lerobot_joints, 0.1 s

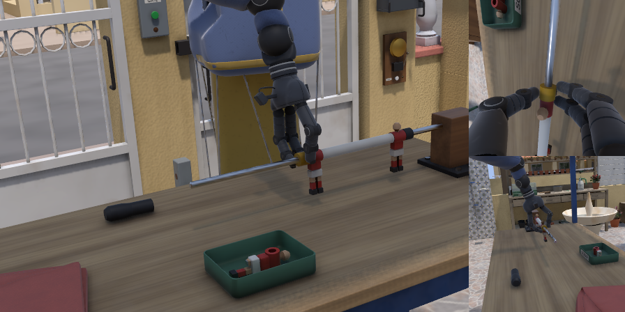R joints 101 25 -113 93 -57 -5 -44, 913 -46 921, 33 13 -94, -87 -34 -35, 29, tips 0 -26 176, 15 27 178, -15 24 178. Torso joints 692. Camera 2247 -328 1378, -95 9 -31, 12 99 -7
{"j1.pos": 101.4, "j2.pos": 25.2, "j3.pos": -112.6, "j4.pos": 92.7, "j5.pos": -57.4, "j6.pos": -5.5, "j7.pos": -44.0, "grip.pos": 19, "thumb_x.pos": 0.0, "thumb_y.pos": -25.5, "thumb_z.pos": 175.7, "index_x.pos": 15.2, "index_y.pos": 26.7, "index_z.pos": 178.1, "middle_x.pos": -15.2, "middle_y.pos": 24.4, "middle_z.pos": 177.7, "t1.pos": 692.1}

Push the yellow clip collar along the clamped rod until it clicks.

{"j1.pos": 103.0, "j2.pos": 26.0, "j3.pos": -112.4, "j4.pos": 94.1, "j5.pos": -58.5, "j6.pos": -4.6, "j7.pos": -43.4, "grip.pos": 39, "thumb_x.pos": 0.0, "thumb_y.pos": -42.8, "thumb_z.pos": 176.2, "index_x.pos": 15.2, "index_y.pos": 41.5, "index_z.pos": 178.1, "middle_x.pos": -15.2, "middle_y.pos": 40.8, "middle_z.pos": 177.7, "t1.pos": 691.7}
